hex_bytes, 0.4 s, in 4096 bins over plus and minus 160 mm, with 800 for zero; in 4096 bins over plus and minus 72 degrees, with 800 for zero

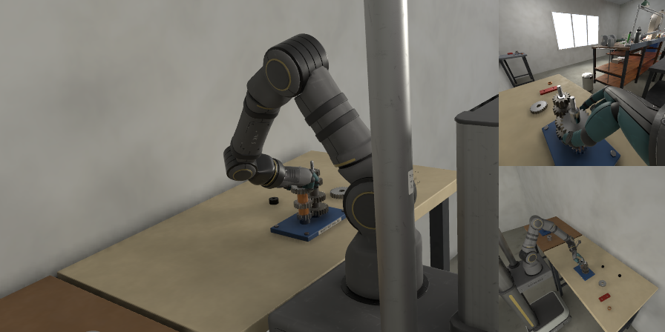R 66 520 1407, 12 66 74, 98 1 -17, 31, tips 13 8 105, 13 65 105, 6 38 53. Base. Camera 624, -3 31 95, 99 11 0

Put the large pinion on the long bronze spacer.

8307F57798008008009457FA73680E7F68C9819800800800800800800
